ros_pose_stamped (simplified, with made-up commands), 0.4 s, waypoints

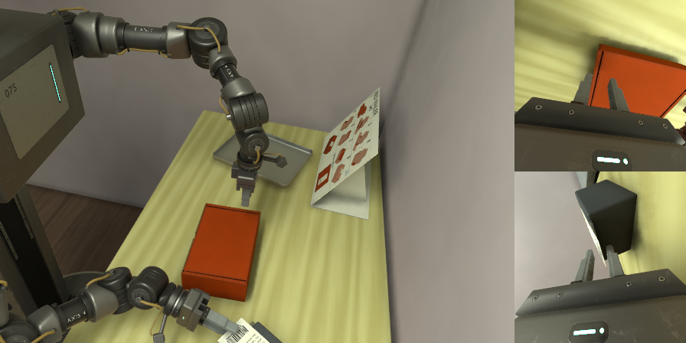R 616 -246 79, 95 -20 -24, -22 14 -97, 24. L 595 117 141, 0 0 -100, -3 -100 0, 30. Base. Camera 661 -691 917, -4 77 -64, 99 12 8
right_pose: {position: {x: 0.6164, y: -0.2463, z: 0.0785}, orientation: {x: -0.466, y: 0.636, z: -0.460, w: 0.410}}
right_gripper: {position: 0.0236}
left_pose: {position: {x: 0.5950, y: 0.1171, z: 0.1409}, orientation: {x: -1.000, y: 0.014, z: 0.000, w: 0.001}}
left_gripper: {position: 0.0300}
base: {forward: 0.0000, left: 0.0000, turn_left: 0.000}

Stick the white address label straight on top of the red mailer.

right_pose: {position: {x: 0.6163, y: -0.2457, z: 0.0787}, orientation: {x: -0.465, y: 0.634, z: -0.460, w: 0.412}}
right_gripper: {position: 0.0000}
left_pose: {position: {x: 0.5948, y: 0.1170, z: 0.1409}, orientation: {x: -1.000, y: 0.014, z: 0.000, w: 0.001}}
base: {forward: 0.0007, left: 0.0000, turn_left: 0.000}
